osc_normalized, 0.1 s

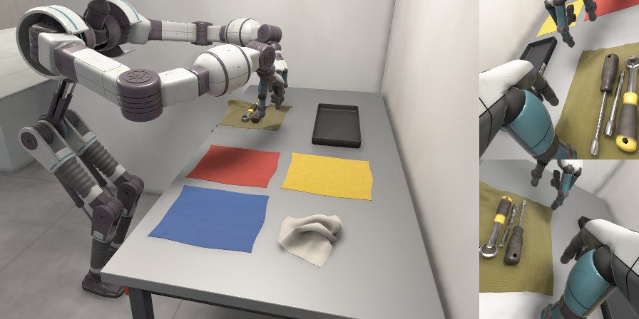R 782 53 949, 0 0 -100, 40 92 0, 56, tips 21 6 153, 21 109 155, 8 55 93. L 764 303 946, 0 0 -100, -62 78 0, 53, tips 21 -6 154, 22 -104 155, 9 -54 91. Base. Camera 1013 -1356 1435, -22 87 -44, 97 24 0

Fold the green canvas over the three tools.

[0.005, 0.018, -0.009, 0.000, 0.000, 0.030, 0.16, 0.001, 0.013, 0.000, 0.000, -0.012, 0.000, 0.000, 0.000, 0.000, 0.017, 0.005, -0.009, 0.000, -0.003, -0.066, 0.13, 0.000, -0.020, 0.001, 0.000, 0.010, -0.004, 0.000, 0.000, 0.000, 0.000, 0.000, 0.000]
